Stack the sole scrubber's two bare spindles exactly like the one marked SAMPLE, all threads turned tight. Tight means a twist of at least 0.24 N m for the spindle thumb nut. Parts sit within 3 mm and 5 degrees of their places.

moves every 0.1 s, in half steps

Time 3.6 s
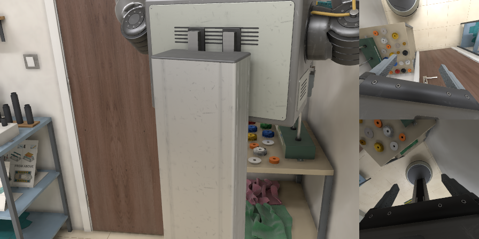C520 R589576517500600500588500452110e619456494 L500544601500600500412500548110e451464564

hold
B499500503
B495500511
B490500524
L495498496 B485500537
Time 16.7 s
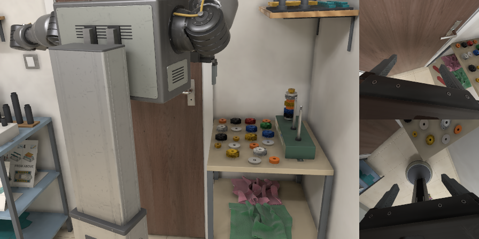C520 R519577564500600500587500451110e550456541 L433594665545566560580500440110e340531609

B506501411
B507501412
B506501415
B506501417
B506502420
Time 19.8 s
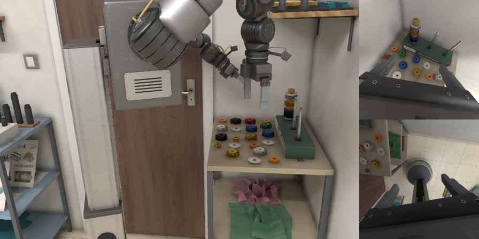C520 R556577496500600500521500402110e559456457 L573594628575566506509500400110e470531659

R500512500e500512500 L500512500e500512500
R500528500e500528500 L500528500e500528500
R498546499e502544501 L498546499e500544500
R500554500e503552503 L500554500e500550500
R500556500e505554504 L500558500e500552500
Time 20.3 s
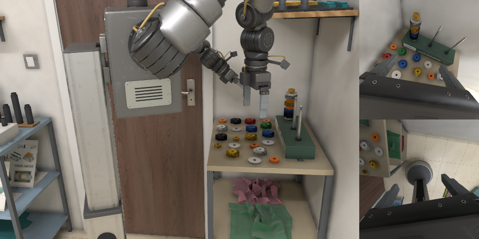C520 R556583496500600500521500402110e559464458 L573600627575566507509500400110e470538658

R500550500e502550501 L500550500e500550500
R501536498e494540493 L500536500e500544500
R501516498
hold
hold
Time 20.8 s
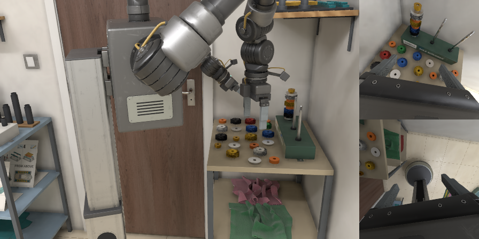C520 R556591496500600500521500402110e559471457 L574609628575566506508500400110e470546659

hold
R500502500
hold
L507508494
L516520485500500500460
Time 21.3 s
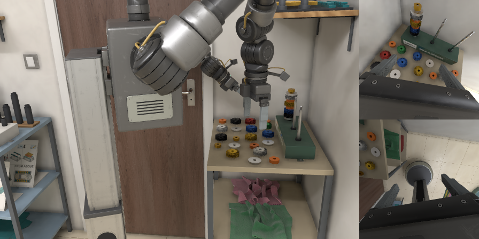C520 R556592496500600500521500402110e559471457 L574609628575566506509500400110e470546658

L532540471500500500460
L550558459500500500460
L561572450
L565578447500502500469
L562582448
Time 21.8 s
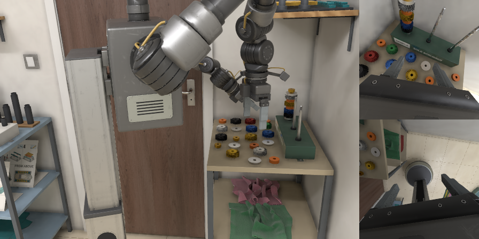C520 R556592496500600500521500402110e559471457 L585623618574566506508500400070e485557654

L560584448
L554580454500500500500
L547578460
L535564470
L522550481
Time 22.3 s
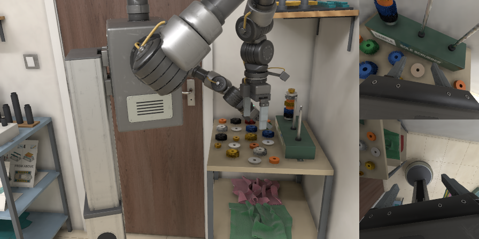C520 R556592496500600500521500402110e559471457 L598642608574567506508500400065e499572644

L510532491500500500500e518514485
L503520497
hold
L501504498
hold
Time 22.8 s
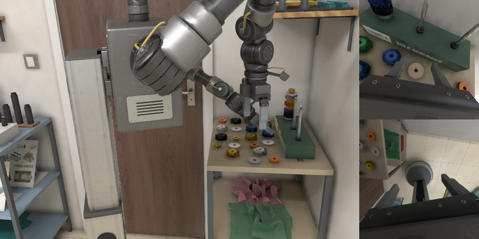C520 R556592496500600500521500402110e559471457 L599646607574567506508500400065e501574642

hold
hold
L500516500
L500534500
L500556500
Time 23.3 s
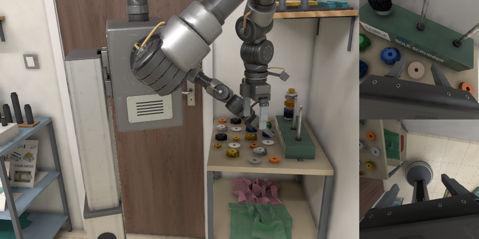C520 R556592496500600500521500402110e559471457 L599651607574567506508500400065e501575641

L500562500
L500556500
L500538500
L500518500
hold
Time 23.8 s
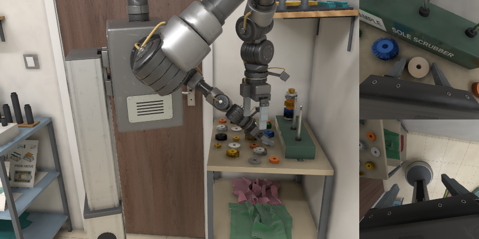C520 R556592496500600500521500402110e559471457 L600661607574567506508500400065e502581637

hold
L501500498500500500478
hold
hold
hold
L498494499
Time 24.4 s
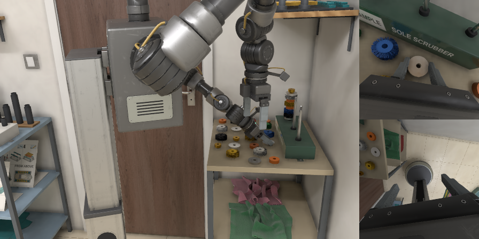C520 R556592496500600500521500402110e559472457 L600661607574567506508500400049e502581636

L500476500500500500492
L502454501
L505422504500502500500
L507398505500506500500
L512380507500508500500
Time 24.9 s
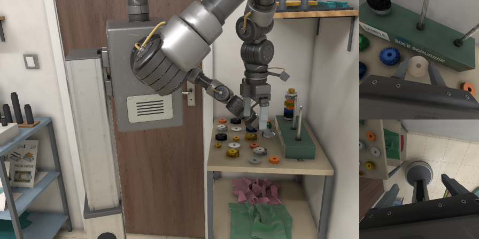C520 R556592496500600500521500402110e559472457 L600648607574567505506500400049e501575641

L517376506500510500500
L524376511500510500500
L529378513499512502500e514428520
L537382516499510502500e520428514
L541392517500510500500
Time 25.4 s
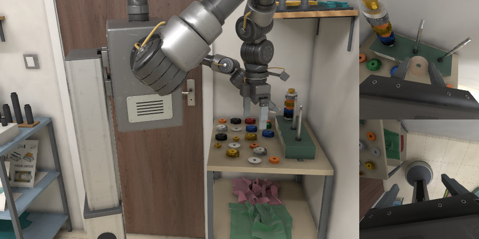C520 R556592496500600500521500402110e559471457 L606619610574567498498500400049e503558647

L541414517
L536438513500504500500
L531458509
L525472507
L518486504
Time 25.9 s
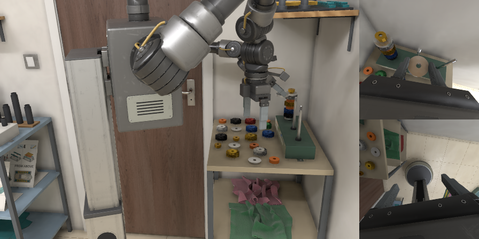C520 R556592496500600500521500402110e559471457 L614604613574567496494500400049e508551646

L510492502
L504496501
hold
hold
hold
hold
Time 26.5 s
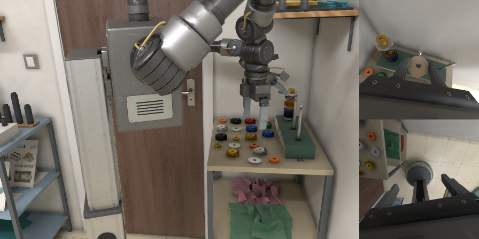C520 R556592496500600500521500402110e559471457 L616603613574567496494500400049e509551646

L516494497
L534488496
L551488494
L557494496
L553510496
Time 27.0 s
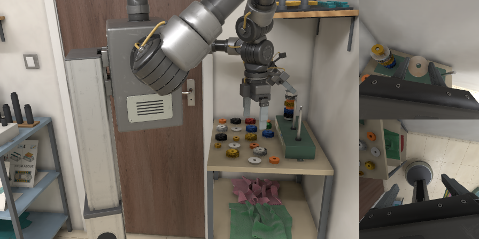C520 R556592496500600500521500402110e559471457 L625602613574567495494500400049e515550642

L539522498
L522528498
L509524499
L500526500
L498530499
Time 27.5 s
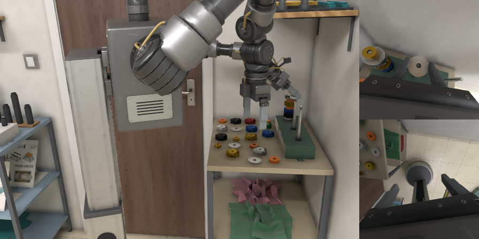C520 R556592496500600500521500402110e559471457 L629608612574567496494500400049e520553638

L498536499
L500544500
L500562500
L500576500
L498590499
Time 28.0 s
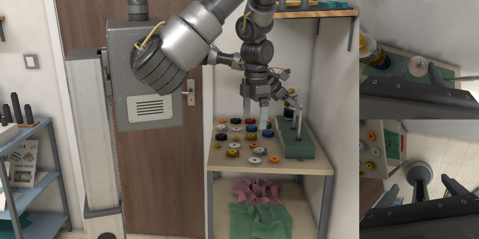C520 R556592496500600500521500402110e559471457 L629622612574567496494500400049e520560636

L498592499
L498592499
L499586502
L498570499
L498546499502500501515
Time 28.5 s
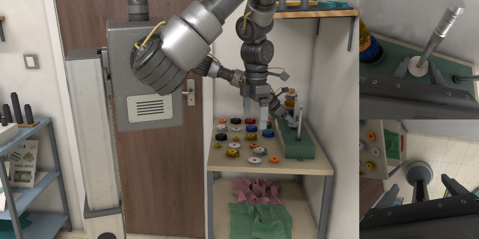C520 R556592496500600500521500402110e559471457 L629642612574567496494500400049e521571630

L498522499
hold
hold
L497498501
L482494504
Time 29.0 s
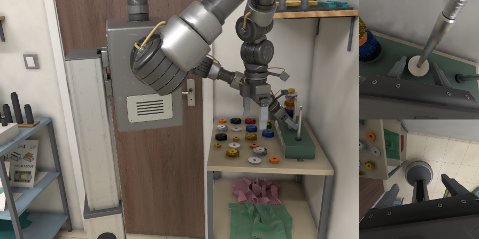C520 R556592496500600500521500402110e559471457 L629644612574567496494500400064e521572629

L462490511500500500505
L434484529500494500500
L417478546498488499500
L407478566498476499500
L409482579500468500500
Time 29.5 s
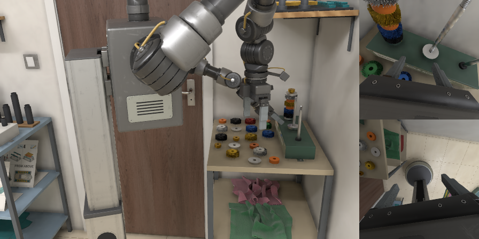C520 R556592496500600500521500402110e559471457 L612639622574567504505500400069e507569641

L411488589500464500500e424476548
L417488595500462500500
L422492599500462500500
L423496603500462500500
L426498607500462500500
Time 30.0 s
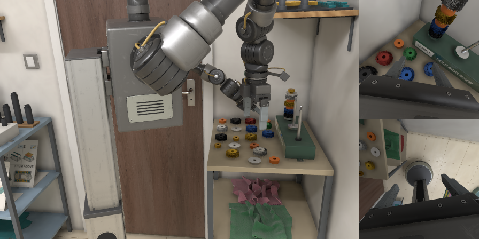C520 R556592496500600500521500402110e559471457 L592637645570567526535500406069e490564650

L429502610500462500500
L434506608500462500500
L435514606502462501500
L441520600502464501500
L449528585502470501500
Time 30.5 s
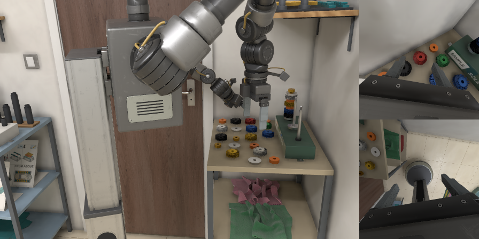C520 R556592496500600500521500402110e559471457 L577640671558567546562500422069e480562654

L464530561500482500500
L477530538
L490520520
L495514509
hold
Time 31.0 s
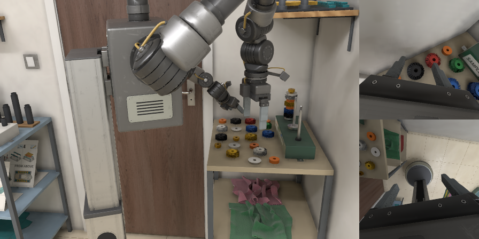C520 R556592496500600500521500402110e559471457 L572646678556567549566500425069e479564653

hold
L500498500
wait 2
L500516500
L498536499
L497558497
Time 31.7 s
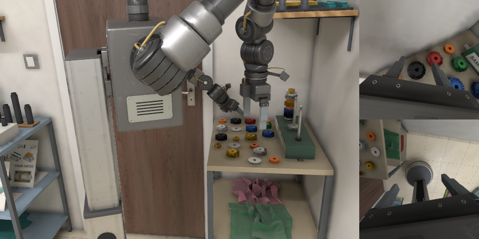C520 R556592496500600500521500402110e559471457 L572650678556567549566500425069e479565653

L499564497
L498556499
L500538500
L500518500
hold
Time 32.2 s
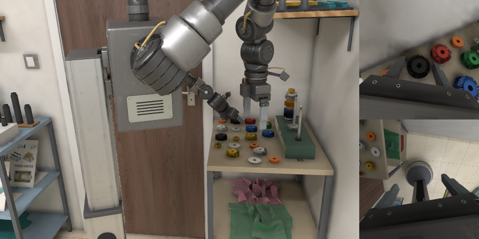C520 R556592496500600500521500402110e559471457 L572660678556567549566500425069e482572649

hold
L498498499500500500478
hold
L500500500
hold
hold
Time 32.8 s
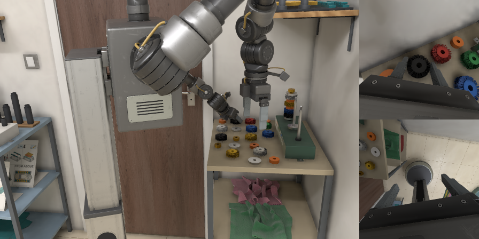C520 R556592496500600500521500402110e559471457 L572660678556567549566500425056e482572649

hold
L501496498
L501480496e499482508
L505458491
L514428480500502500500
L523410462500508500500
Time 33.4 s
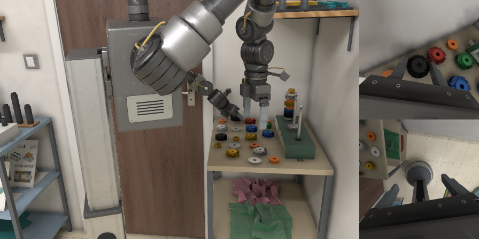C520 R556592496500600500521500402110e559471457 L573653676556567549566500425056e481568651

L533402446500520500500
L542404433500530500500
L551412421500536500500
L553420415500538500500
L555426410500538500500
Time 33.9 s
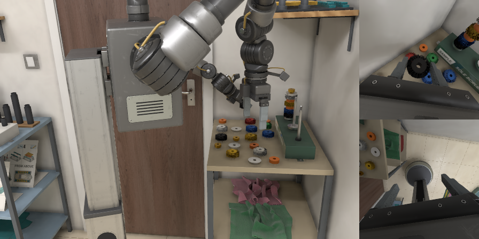C520 R556592496500600500521500402110e559471457 L583631660566567535547500412056e480558655

L556430408500538500500
L559434405498538499500
L560438403499538502500
L561440401500538500500e551484489
L563440400500538500500e556484487
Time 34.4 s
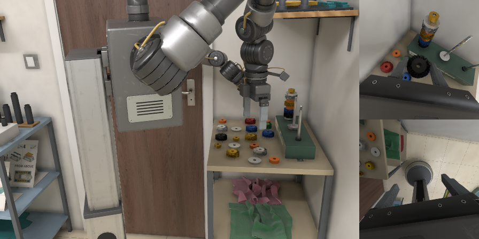C520 R556592496500600500521500402110e559471457 L597616638573567513517501402056e489555653

L562446402500536500500e562484483
L564450404500534500500
L558456415500524500500
L549464431
L536476456498504499500
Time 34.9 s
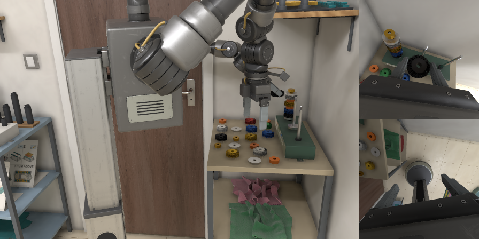C520 R556592496500600500521500402110e559471457 L610605618574567496495501400056e504552648

L522486476
L508494490
L501496496500500500500
hold
L500500500
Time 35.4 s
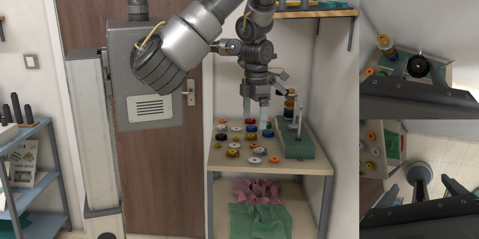C520 R556592496500600500521500402110e559471457 L614602613574567495494500400056e507552647

hold
L509498499
L524492498
L542488496
L555488495
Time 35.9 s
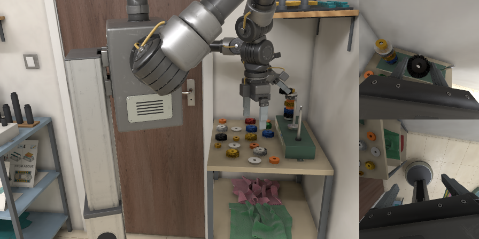C520 R556592496500600500521500402110e559471457 L618601613574567495494500400056e510551645

L560498495
L557510496
L542522496
L524526498
L509526499
